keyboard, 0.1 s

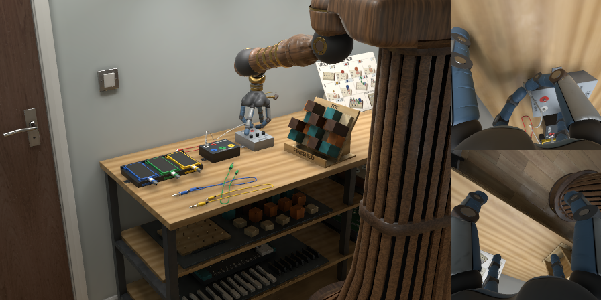R 885 655 2240, 0 100 0, -93 0 -38, 195, tips 0 -110 179, 109 0 179, 0 109 179, -109 0 179. L 128 903 2366, -4 99 -14, 95 0 -31, 4, tips 0 12 162, 135 0 166, 1 -12 162, -134 0 167. Base. Camera 938, 0 39 92, 100 1 0

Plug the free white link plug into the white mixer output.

L> f1 s1 x3
